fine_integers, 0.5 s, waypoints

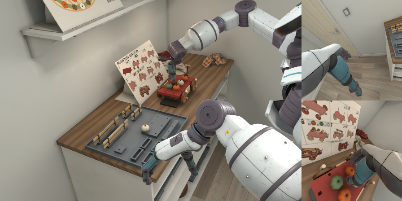R 767 -286 123, -5 0 -100, 51 -86 -3, 48, tips 21 23 153, 34 92 155, 9 92 155. L 379 538 269, 1 0 -100, -83 -56 -1, 119, tips 21 14 152, 30 -130 154, 6 -130 154. Base. Camera 119 1052 897, 44 -72 -53, -87 -49 -6
76746,-28575,12288,-30104,-8308,733,4833,2083,2341,15312,3419,9214,15486,908,9214,15462,37898,53809,26851,-27726,14701,-91,11900,2146,1367,15190,2992,-12962,15359,583,-13013,15448,0,0,0

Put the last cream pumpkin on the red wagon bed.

75946,-21829,16441,-29814,-9512,592,5039,2180,2197,15313,3319,9307,15486,935,9329,15462,37866,53835,26878,-27726,14699,-95,11900,2146,1367,15189,2992,-12962,15359,583,-13012,15448,-1,4,1
